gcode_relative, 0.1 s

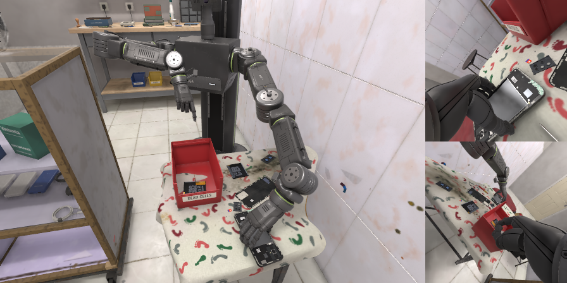R 365 50 746, -1 -3 -100, 70 71 -3, 0, tips 28 65 80, 24 92 102, 4 34 54, -8 31 49, -18 32 46. L 658 415 577, 10 4 -99, -67 74 -4, 70, tips 14 2 104, 17 -80 106, 3 -81 105, -11 -81 102, -23 -76 91. Camera 1027 434 1127, -76 -32 -56, -39 92 0

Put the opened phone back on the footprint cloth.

T2 G91 G1 X0.0 Y0.0 Z-1.1 A0.0 B0.0 C0.0 S55.1
